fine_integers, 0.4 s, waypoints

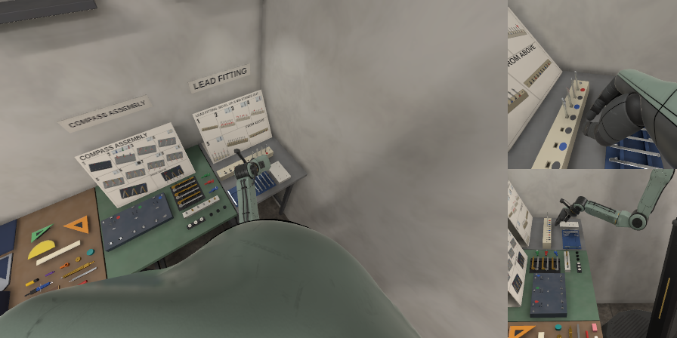R 667 154 876, 41 37 -83, 63 -78 -4, 0, tips 20 44 148, 22 68 149, 8 52 83, -13 50 72. Base. Head 14 56. Camera 99 18 1689, 54 14 -83, 25 -97 0
66713,15435,87626,-26501,-9186,-7877,0,2029,4368,14759,2222,6780,14930,800,5243,8318,-1334,4963,7216,0,0,0,2501,9801

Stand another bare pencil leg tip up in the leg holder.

57880,13276,85791,-26906,-9945,-5980,21,1943,4272,14845,2130,7036,14994,798,5251,8751,-1334,4879,7970,29,0,0,2501,9801
